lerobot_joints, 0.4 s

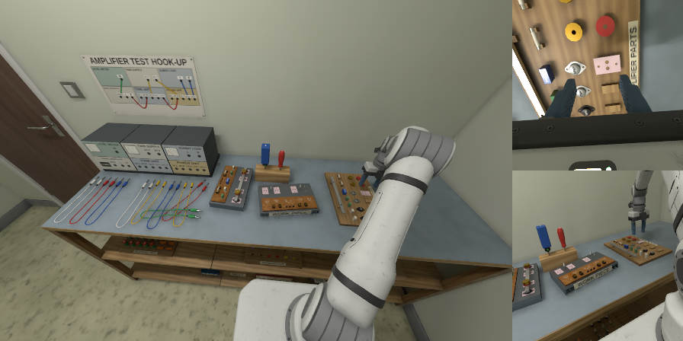R joints 32 49 73 0 59 -28, 619 -345 94, -1 1 -100, -7 -100 -1, 56. Torso joints 531. Base. Camera 6 157 717, 73 6 -68, 9 -100 0
{"j1.pos": 31.7, "j2.pos": 49.3, "j3.pos": 73.1, "j4.pos": 0.1, "j5.pos": 58.6, "j6.pos": -27.8, "grip.pos": 51, "t1.pos": 530.5, "forward.pos": 0.0, "left.pos": 0.0, "turn_left.pos": 0.0}

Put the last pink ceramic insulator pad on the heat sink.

{"j1.pos": 32.9, "j2.pos": 52.8, "j3.pos": 71.3, "j4.pos": -0.2, "j5.pos": 56.4, "j6.pos": -32.5, "grip.pos": 51, "t1.pos": 530.6, "forward.pos": 0.0, "left.pos": 0.0, "turn_left.pos": 0.0}
